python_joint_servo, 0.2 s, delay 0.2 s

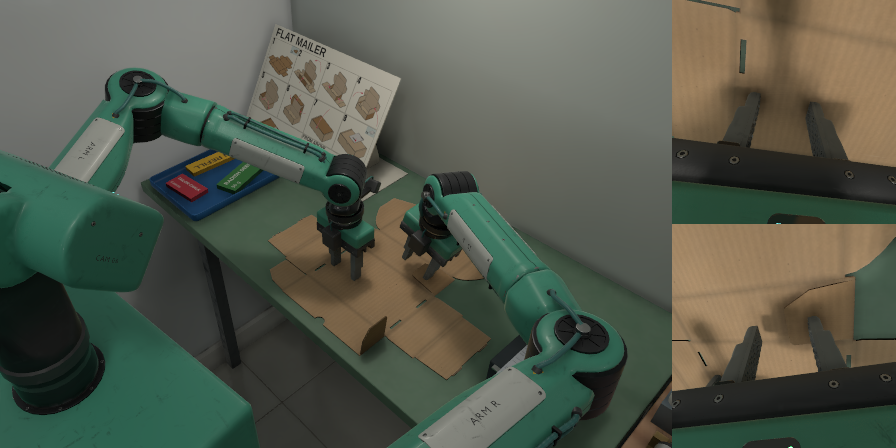R joints 88 15 -93 72 -85 72 -118, 690 15 30, 4 26 -96, -11 -96 -26, 47. L joints 103 29 -116 95 100 -70 55, 606 129 15, -1 0 -100, -11 -99 0, 46. Torso joints 516. Base. Camera -17 -411 826, 57 51 -65, 65 -76 -3
right.servo_j([1.528, 0.270, -1.620, 1.260, -1.480, 1.255, -2.056])
right.gripper.move(0.047)
left.servo_j([1.793, 0.502, -2.020, 1.652, 1.753, -1.223, 0.960])
left.gripper.move(0.046)
torso.move(0.516)
base.move(0.000, 0.000, 0.000)

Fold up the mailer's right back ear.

right.servo_j([1.553, 0.285, -1.622, 1.291, -1.474, 1.289, -2.038])
right.gripper.move(0.046)
left.servo_j([1.773, 0.500, -2.027, 1.644, 1.744, -1.205, 0.955])
